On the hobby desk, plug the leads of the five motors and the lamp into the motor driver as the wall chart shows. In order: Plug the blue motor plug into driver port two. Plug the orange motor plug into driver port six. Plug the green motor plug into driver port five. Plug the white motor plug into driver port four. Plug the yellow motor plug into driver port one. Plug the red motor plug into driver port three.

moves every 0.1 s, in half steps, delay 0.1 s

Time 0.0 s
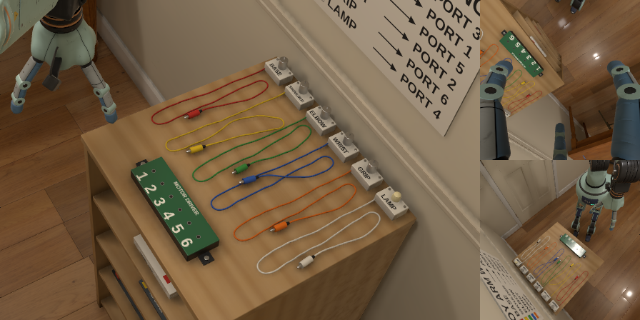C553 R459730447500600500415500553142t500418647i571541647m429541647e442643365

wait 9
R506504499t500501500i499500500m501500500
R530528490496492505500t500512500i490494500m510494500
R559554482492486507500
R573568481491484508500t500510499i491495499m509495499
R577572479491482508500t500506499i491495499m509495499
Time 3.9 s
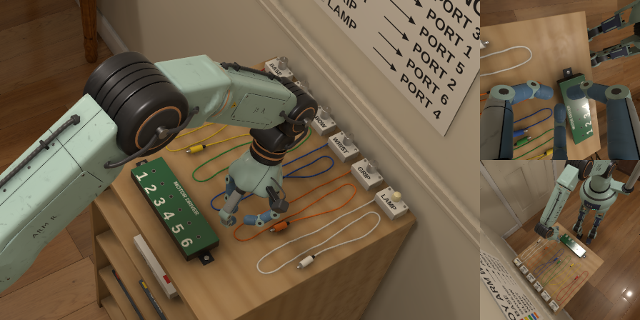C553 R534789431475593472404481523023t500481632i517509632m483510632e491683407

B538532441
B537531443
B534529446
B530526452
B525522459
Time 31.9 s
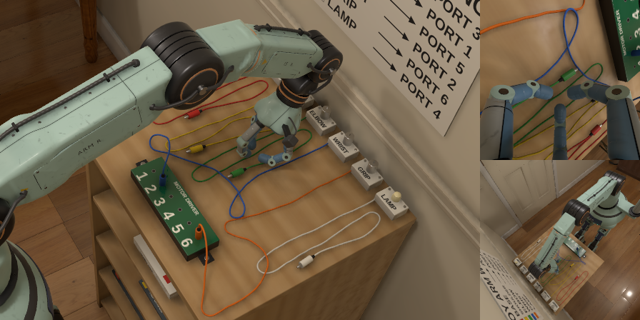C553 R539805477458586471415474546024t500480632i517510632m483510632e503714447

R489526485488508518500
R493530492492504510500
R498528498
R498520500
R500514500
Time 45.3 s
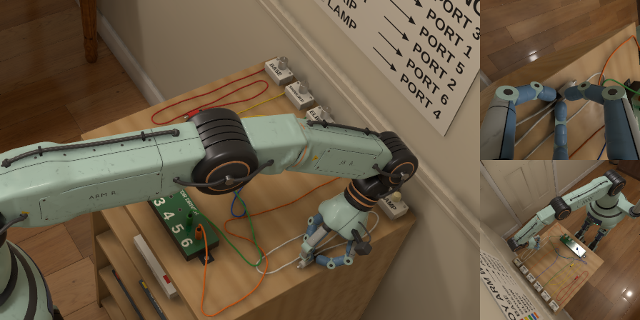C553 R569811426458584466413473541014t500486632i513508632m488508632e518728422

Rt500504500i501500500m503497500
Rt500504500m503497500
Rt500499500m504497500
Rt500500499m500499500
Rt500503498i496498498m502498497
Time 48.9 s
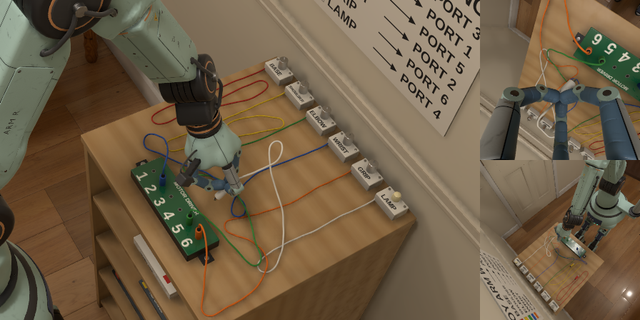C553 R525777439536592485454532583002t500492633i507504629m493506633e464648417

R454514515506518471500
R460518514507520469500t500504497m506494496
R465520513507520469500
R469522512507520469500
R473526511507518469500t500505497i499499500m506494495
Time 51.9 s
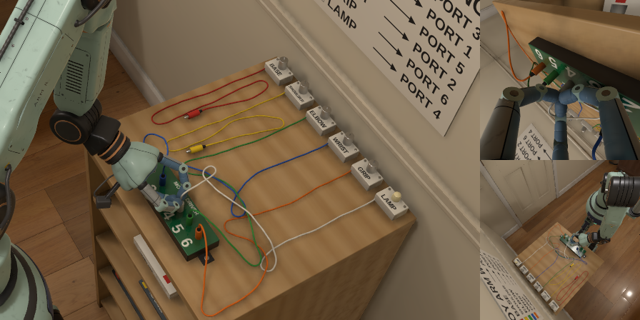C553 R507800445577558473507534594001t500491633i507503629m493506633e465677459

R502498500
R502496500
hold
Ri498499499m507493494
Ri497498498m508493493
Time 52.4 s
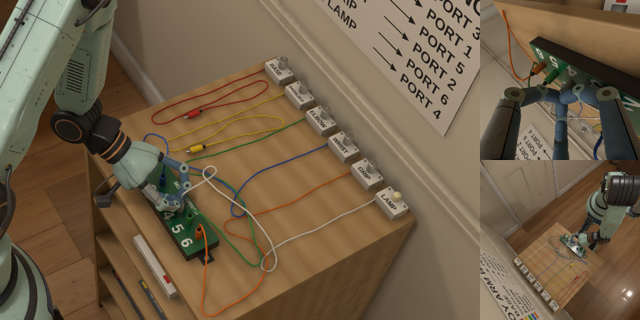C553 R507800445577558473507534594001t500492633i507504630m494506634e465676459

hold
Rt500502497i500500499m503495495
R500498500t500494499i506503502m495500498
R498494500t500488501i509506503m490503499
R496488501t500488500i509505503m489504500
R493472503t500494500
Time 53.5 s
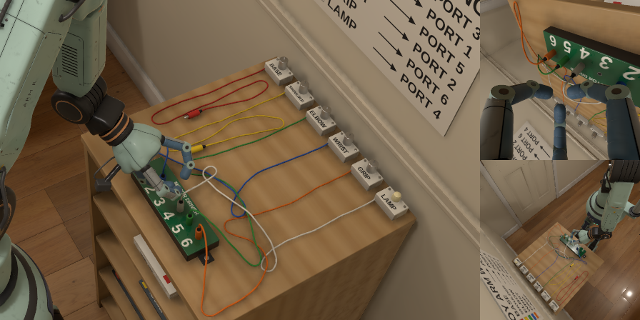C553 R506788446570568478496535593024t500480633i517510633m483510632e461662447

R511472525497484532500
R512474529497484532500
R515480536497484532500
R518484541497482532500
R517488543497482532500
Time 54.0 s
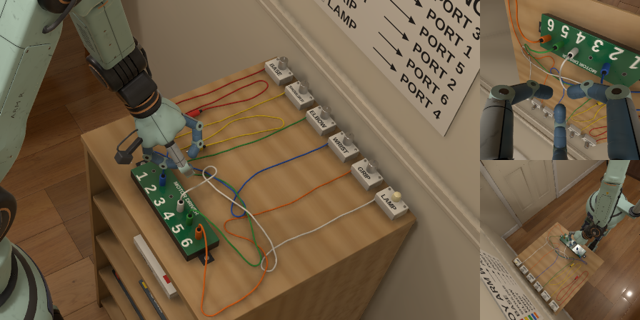C553 R509782456546587485468532589024t500480633i517510633m483510632e460651429

R517490545497482532500
R518496549497482534500
R518502549497484532500
R518508549499484533500
R518512549499482535500
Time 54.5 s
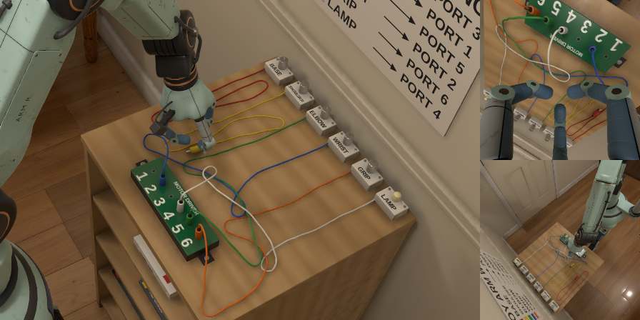C553 R513781468523597488449523583024t500480633i517510633m483510632e465653430

R519516547499482535500
R517522547499482533500
R516526542497482532500
R514532540497482532500
R514538538499484533500
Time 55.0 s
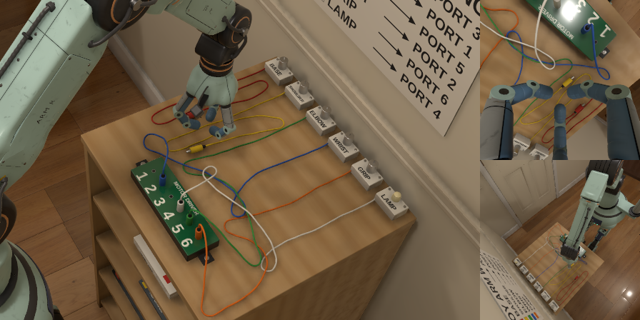C553 R517788481490599486430503571024t500480633i517510633m483510632e479669441

R513542534499484533500
R511548527499482533500
R508552520497484532500
R507556514498486530500
R505552507498486526500
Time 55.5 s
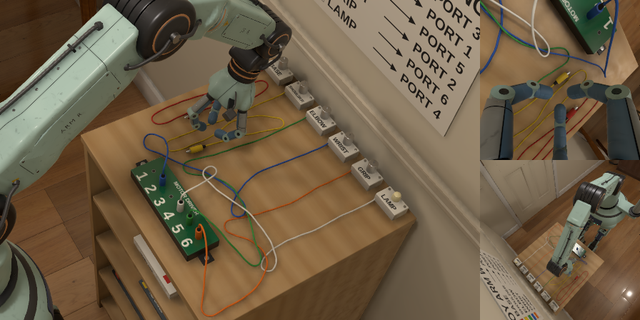C553 R519801488463591480422482560024t500480633i517510633m483510632e492693450

R502532502501492516500
R502510500501498504500
hold
hold
R489516494493502513500
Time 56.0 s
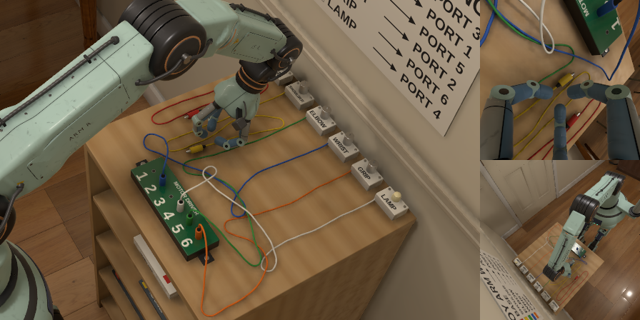C553 R519804489458588479421476557024t500480633i517510633m483510632e494700452

R482530490487502524500
R485532493490502520500
R491526494493502513500
R495518497496500507500
R496514499
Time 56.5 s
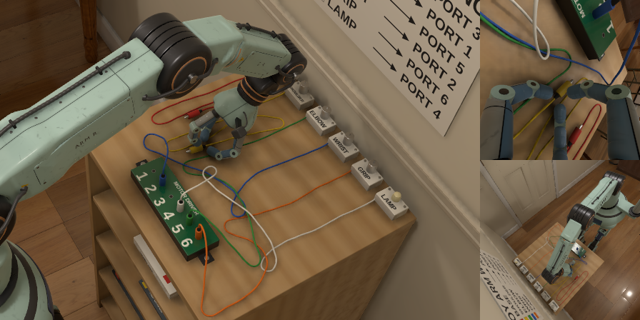C553 R515811487445579473426470560023t500480632i517510633m483510632e497712454

Rm499499501
Rt500505501i495498500m502497502
hold
R496510499i495498500m503497501
Rt500504500i495497500m503497501
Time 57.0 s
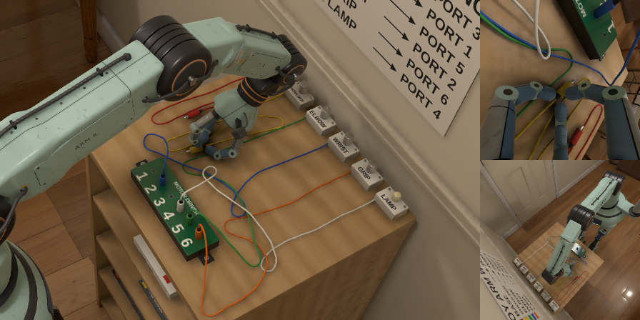C553 R516811487445579473426470560015t500485632i514508633m487509632e497714454

Rt500504500i495497500m503497501
R496508499t500504501i495497500m503497501
Rt500504501i499500500m503497501
Rt500499500m504497500
Rt500501499i499499499m500499499
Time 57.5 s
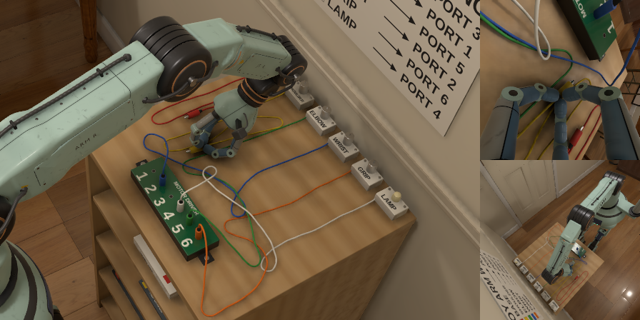C553 R515811487445579473426469560007t500490633i511507633m491506633e497714454

Rt500503498i496497497m502497497
Rt500505498i494496497m504496497
Rm504496497
R498504500t500505497i494496497m505496496
R496498499i493496497m506495496
R496490499
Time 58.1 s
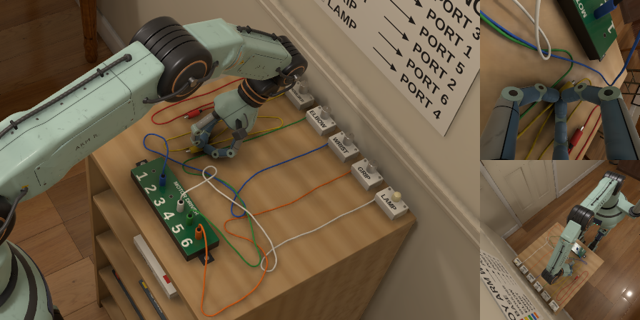C553 R515811486445579473426469560005t500490633i509505631m491506633e498714454

R498482500m506495495
R500476500i497499499m505496496
R502472500i498499499
R500476500
hold
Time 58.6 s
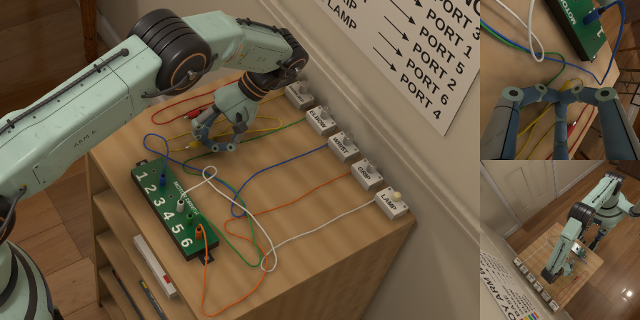C553 R515805486445579473426469560001t500491633i506503630m492506633e497709453

hold
hold
hold
R498478500500504492500
R497456497500510482500
R493440494502512472500
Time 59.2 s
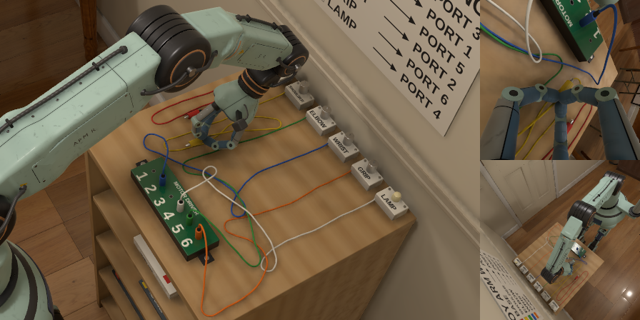C553 R515801486448581474427472562001t500491633i506503630m492506633e495700452

R488436489503514468500
R483438486503516466500t500505497m506495495
R481444484501516465500i497498498
R477450483501516465500t500506496i496498497m507494494
R475458482501514467500
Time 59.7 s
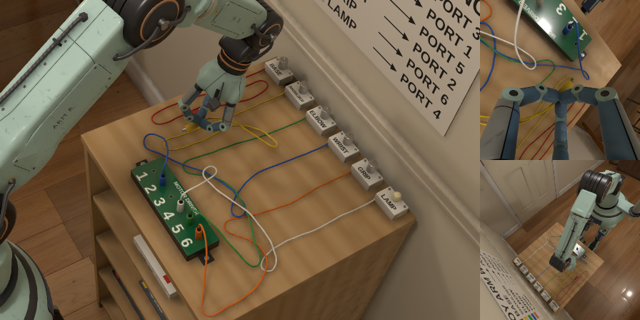C553 R511786483472594482431494572001t500491633i506503630m492506633e481671443

R472464480503514468500
R472470478503516466500
R472476478501516465500
R470482479501516467500
R472488480501516467500
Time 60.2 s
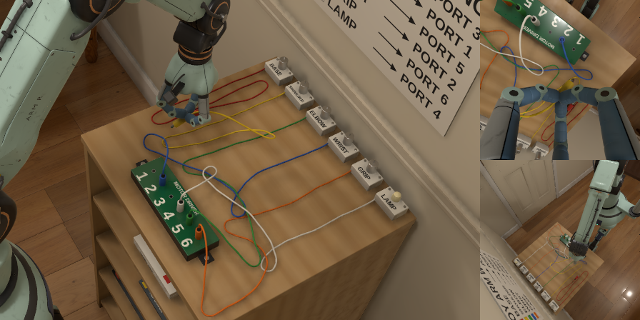C553 R505778477502599486443512581001t500491633i506503630m492506633e466655433

R472494478501516465500
R474500480501516465500
R475504482501516465500t500505497i497498498m506495495
R477508483501516465500
R477512483503516466500i498499499m505495496
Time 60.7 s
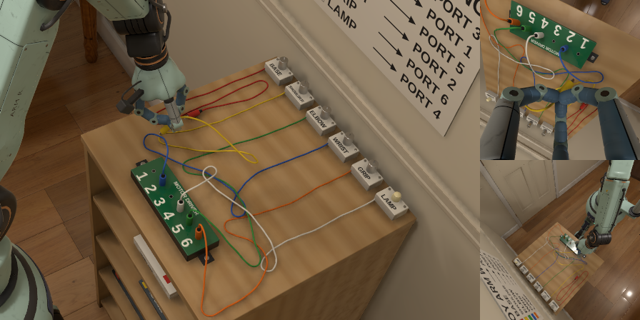C553 R498777471532594485463527589001t500491633i506503630m492506633e457650431

R481516486503516468500t500504497
R482518488501518465500
R484522490501518465500t500505497i497498498m506495495
R485526493503516466500
R489532494503516466500t500504497i498499499m505495496
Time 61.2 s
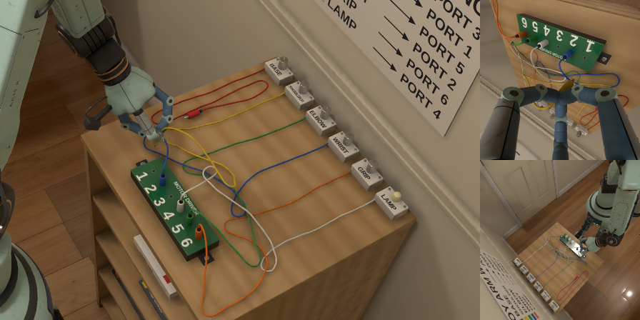C553 R494781468555581481484533593001t500491633i506503630m492506633e453654439

R491536494502514472500
R493544494501508484500
R495550497501502494500
R497542497
R498528498
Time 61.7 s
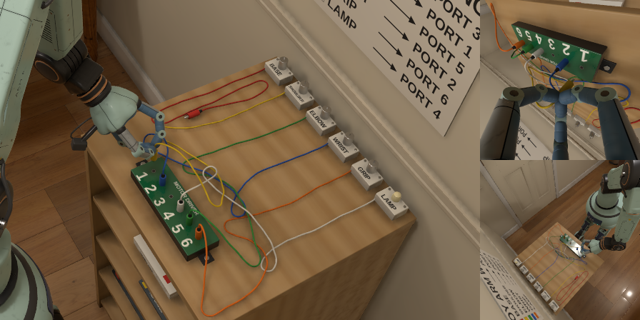C553 R492792466568569476499533594001t500491633i506504630m492506633e452665455

R500514500
R500504500
hold
hold
R502504500498500500500
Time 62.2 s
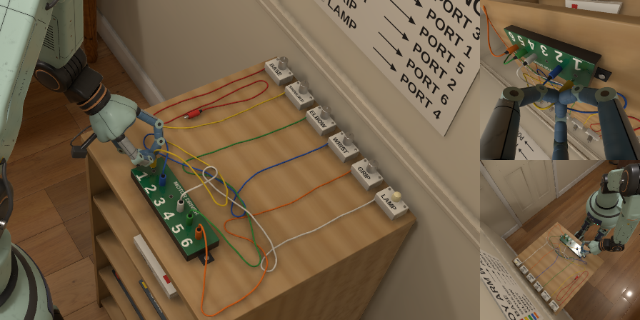C553 R492795466568569477499533594001t500491633i506504630m492506633e452668457

R502508500
R502508500498500498500
R500506498
R500508500
R500508500
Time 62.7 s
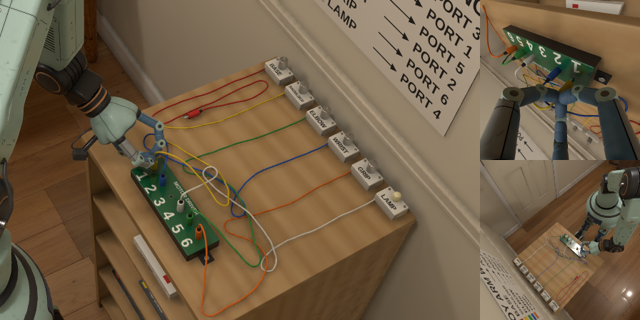C553 R493797466569568476500534594001t500491633i506504630m492506633e452671459

R500510500
R500512500
R500514500
R500516500t500506497i497498499m507495495
R500516500i496498498m508495494
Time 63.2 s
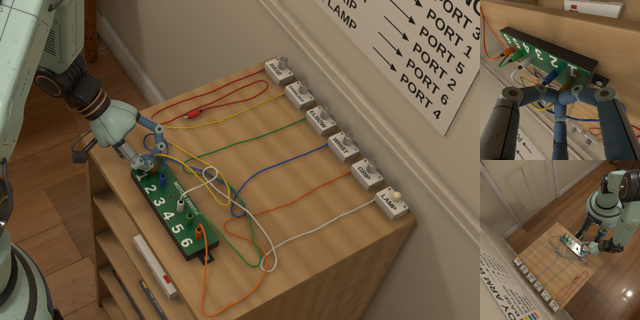C553 R492799466569568476500534594001t500490633i505503630m491505633e453672461

R502516500t500507496
R502512500
hold
R502502500
R502496498
R502494498
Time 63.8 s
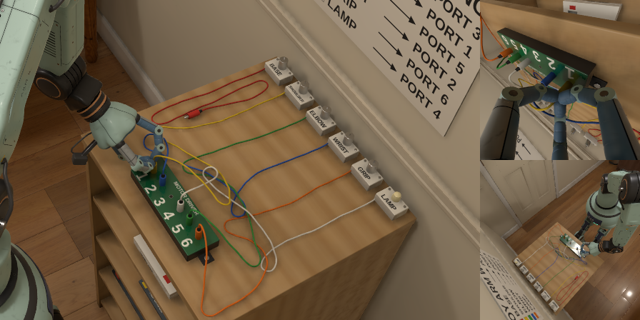C553 R492800466569568476500534594001t500490633i505503630m491505633e453673462

R500496500t500506497i497498498m507495495
Rt500506496i496498497m507494494
Ri496497497m508494494
Rt500505497i497498498m506495495
Rt500501497i500500499m503497496
R498498500t500494499i506504501m496501498
R498494500t500489501i511506502m491504499
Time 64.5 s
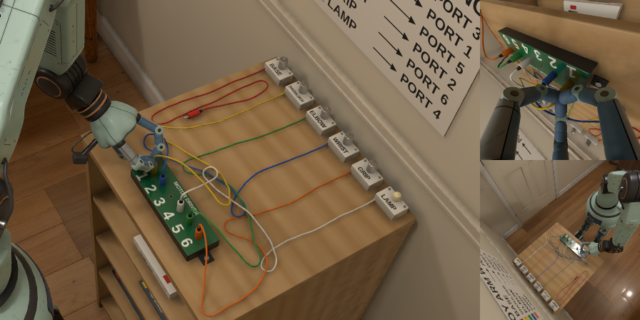C553 R493800466569568476500534594001t500491632i506504630m492506633e453673461

R496488501t500490501m490504500
R496472501m493503501
R496456501m497501501
R496444501
R498438502
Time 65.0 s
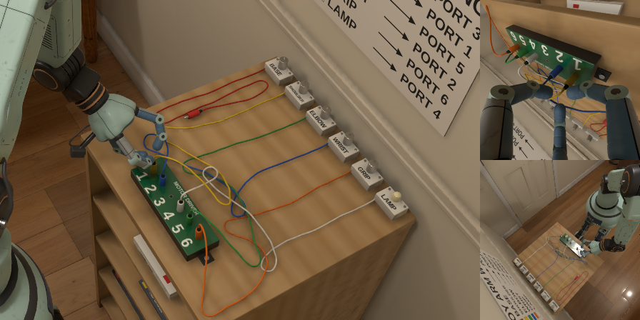C553 R492792466569568476499534594023t500480633i517510633m483510633e451665455

R500438500500500500500
R500442498
R500464498
hold
hold
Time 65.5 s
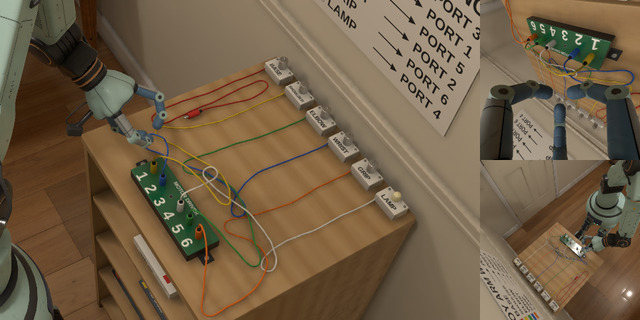C553 R491779466569568476499533594023t500480633i517510633m483510633e449657445

hold
hold
B503503502
B506506504
B506507504
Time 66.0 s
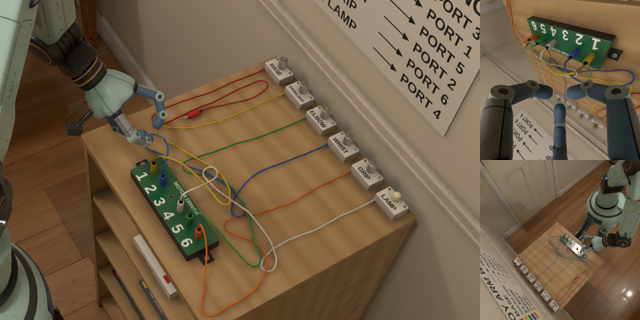C553 R491779467569568476499533594023t500480633i517510633m483510633e449657447

hold
hold
hold
hold
hold
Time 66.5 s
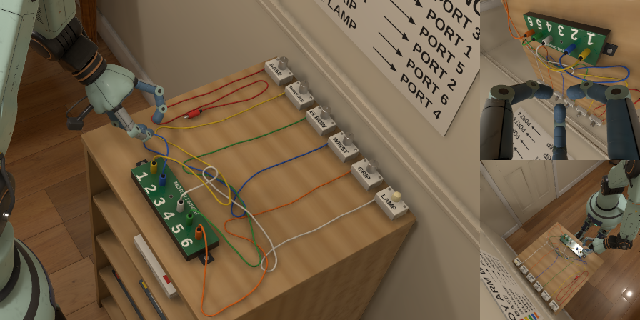C553 R491779469569568477499534594024t500480633i517510633m483510633e449657449

hold
R500500500
hold
hold
R503496505499492512500
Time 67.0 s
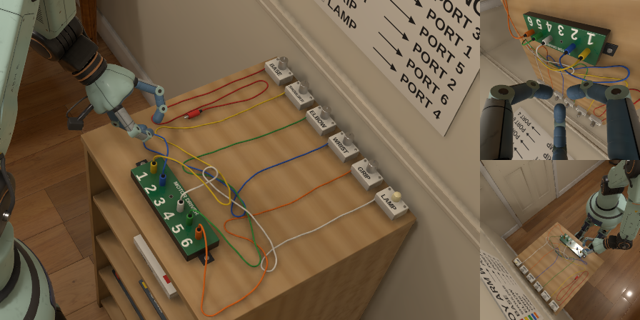C553 R491779470569568477499534594024t500480633i517510633m483510633e449657449

R507492508496482526500
R513488513495480530500
R516492522495480530500
R520494531495480532500
R523496536495480532500
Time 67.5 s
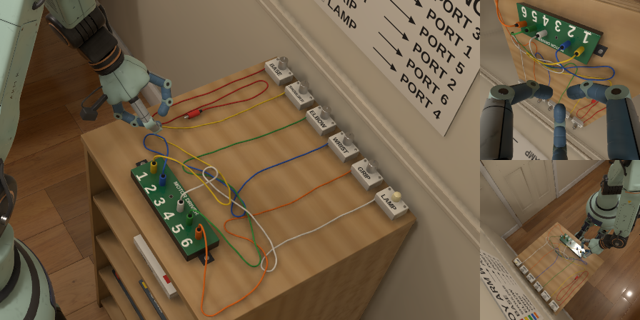C553 R494778475552584484473534590024t500480633i517510633m483510633e453652439

R528498539497478530500
R531502544497478530500
R532504548497480530500
R531508552495478530500
R533512553495478532500
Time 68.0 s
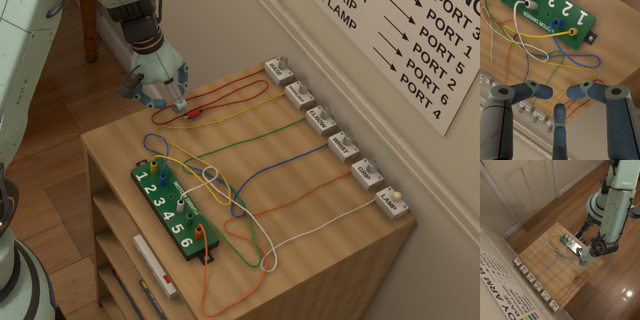C553 R501778486531594489450526583024t500480633i517510633m483510633e458654439

R534516551497478530500
R534522551497478530500
R532526550495478530500
R530530548495480530500
R531534546497480532500
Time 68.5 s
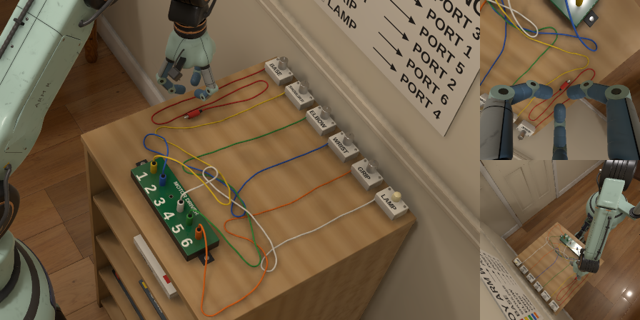C553 R509785502502599487428510568024t500480633i517510633m483510633e472669451

R528540541497478532500
R525546536497478530500
R520552531498480528500
R517556524496480528500
R513558515496482528500
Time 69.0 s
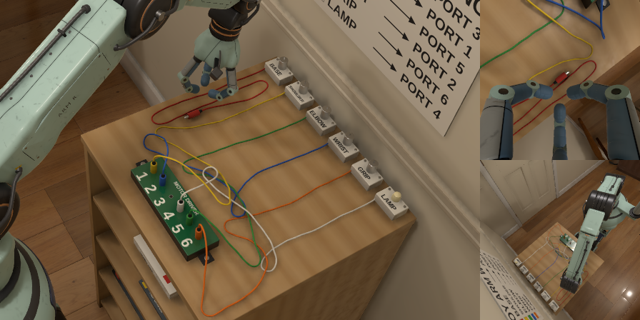C553 R514796510479596482416492554024t500480633i517510633m483510633e482689460

R506556510497484524500
R503532503499492514500
R500510500501498504500
hold
hold
